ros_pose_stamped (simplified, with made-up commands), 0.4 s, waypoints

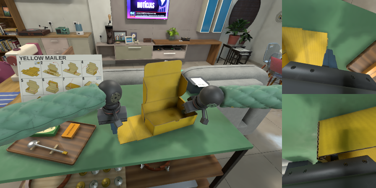R 779 1 24, 50 18 -85, -34 94 -1, 9. L 635 358 31, 2 0 -100, -20 98 -1, 0. Camera 248 258 498, 82 -2 -57, -1 -100 3
right_pose: {position: {x: 0.7795, y: 0.0007, z: 0.0235}, orientation: {x: -0.167, y: 0.946, z: 0.045, w: 0.273}}
right_gripper: {position: 0.0093}
left_pose: {position: {x: 0.6353, y: 0.3575, z: 0.0306}, orientation: {x: -0.099, y: 0.995, z: -0.003, w: 0.009}}
left_gripper: {position: 0.0000}

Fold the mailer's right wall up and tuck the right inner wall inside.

right_pose: {position: {x: 0.7815, y: 0.0015, z: 0.0104}, orientation: {x: -0.167, y: 0.945, z: 0.048, w: 0.277}}
right_gripper: {position: 0.0084}
left_pose: {position: {x: 0.6339, y: 0.3636, z: 0.0269}, orientation: {x: -0.138, y: 0.990, z: 0.000, w: -0.001}}
